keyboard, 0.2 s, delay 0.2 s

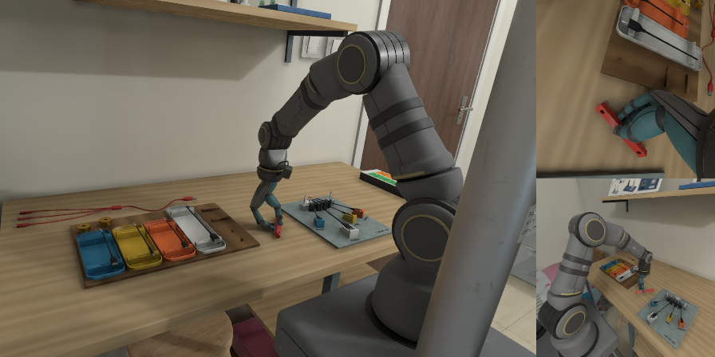R 54 393 785, 58 82 1, -82 58 0, 6, tips 13 31 104, 20 50 105, 5 49 105. Base. Camera 409, 3 33 94, 100 -9 0

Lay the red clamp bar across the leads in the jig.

> a5 r1 s1 z5 thumb 0 -2 1 index 0 2 0 middle 0 2 0
